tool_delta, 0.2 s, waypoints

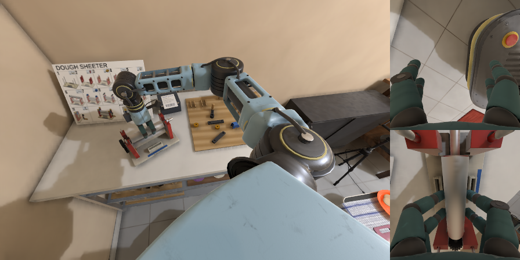R -211 451 355, 0 100 0, 60 0 -80, 29, tips 18 -22 130, 19 23 131, -19 23 131, -19 -22 130. L -235 981 -250, 0 100 0, 72 0 70, 112, tips 19 66 131, 19 -66 131, -19 -66 131, -19 66 131. Base. Head -44 52. Camera 1354, 0 78 62, 100 0 0

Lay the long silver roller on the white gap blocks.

R500500502500500500485t500521491i499463481m499464481r499533483 L500500500 B500500500
